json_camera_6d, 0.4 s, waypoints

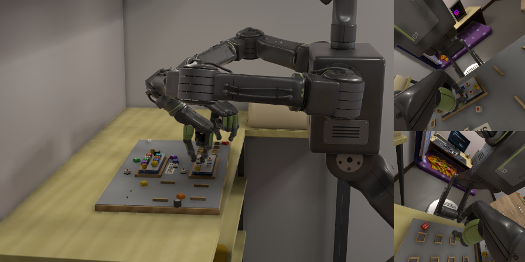R 84 16 1954, 3 96 28, 91 9 -40, 11, tips 15 28 124, 15 65 125, 7 43 74, -10 40 66, -22 39 60. L 6 70 1769, 0 97 25, -100 -2 10, 2, tips 15 -34 125, 16 -57 126, 6 -45 65, -10 -41 58, -22 -41 53. Base. Camera 581, 0 -97 -26
{"right": {"position": [0.084, 0.016, 1.954], "rotation": [0.408, -0.265, 0.874, 0.913, 0.090, -0.399], "gripper": 0.011, "thumb": [0.015, 0.028, 0.124], "index": [0.015, 0.065, 0.125], "middle": [0.007, 0.043, 0.074], "ring": [-0.010, 0.040, 0.066], "little": [-0.022, 0.039, 0.060]}, "left": {"position": [0.006, 0.070, 1.769], "rotation": [-0.100, 0.251, -0.963, -0.995, -0.024, 0.097], "gripper": 0.002, "thumb": [0.015, -0.034, 0.125], "index": [0.016, -0.057, 0.126], "middle": [0.006, -0.045, 0.065], "ring": [-0.010, -0.041, 0.058], "little": [-0.022, -0.041, 0.053]}, "base": [0.000, 0.000, 0.000]}

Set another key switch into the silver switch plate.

{"right": {"position": [0.091, 0.011, 1.989], "rotation": [-0.252, -0.260, 0.932, 0.968, -0.070, 0.242], "gripper": 0.011, "thumb": [0.015, 0.029, 0.124], "index": [0.015, 0.065, 0.125], "middle": [0.007, 0.043, 0.073], "ring": [-0.010, 0.040, 0.066], "little": [-0.021, 0.039, 0.060]}, "left": {"position": [0.006, 0.070, 1.768], "rotation": [-0.108, 0.252, -0.962, -0.994, -0.026, 0.105], "gripper": 0.000, "thumb": [0.016, -0.043, 0.122], "index": [0.018, -0.048, 0.123], "middle": [0.006, -0.044, 0.065], "ring": [-0.010, -0.042, 0.057], "little": [-0.021, -0.041, 0.052]}, "base": [0.000, 0.000, 0.000]}
